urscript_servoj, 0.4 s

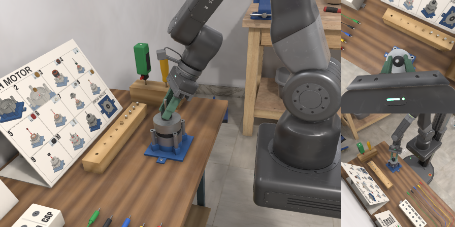R joints 13 24 116 58 25 87, 428 -40 126, 47 26 -84, 48 -87 0, 31. Torso joints 487. Camera 178 674 579, 27 -81 -52, -96 -27 -7
servoj([0.2345, 0.4252, 2.0321, 1.0190, 0.4393, 1.5118])
rq_move(184)
set_torso([0.487])

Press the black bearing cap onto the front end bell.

servoj([0.2293, 0.4161, 2.0329, 0.9983, 0.4411, 1.5367])
rq_move(254)
